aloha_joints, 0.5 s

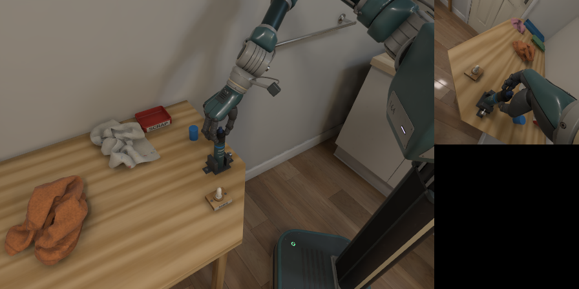R joints 114 40 -135 118 -119 27 -130, 491 -49 933, 0 0 -100, 71 71 0, 29, tips 15 25 124, 25 69 125, 7 70 126, -10 43 56, -22 42 51. Torso joints 704. Base. Camera 435 526 1469, 8 -70 -71, -99 -15 4
[1.996, 0.706, -2.349, 2.061, -2.078, 0.466, -2.266, 0.31, 0.015, 0.025, 0.124, 0.025, 0.069, 0.125, 0.007, 0.070, 0.126, -0.010, 0.043, 0.056, -0.022, 0.042, 0.051, 0.704, 0.000, 0.000, 0.000]

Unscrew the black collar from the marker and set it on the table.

[1.867, 0.735, -2.175, 2.128, -2.283, 0.789, -1.874, 0.40, 0.015, 0.020, 0.124, 0.024, 0.074, 0.125, 0.007, 0.074, 0.125, -0.010, 0.041, 0.063, -0.022, 0.040, 0.055, 0.703, 0.000, 0.000, 0.000]
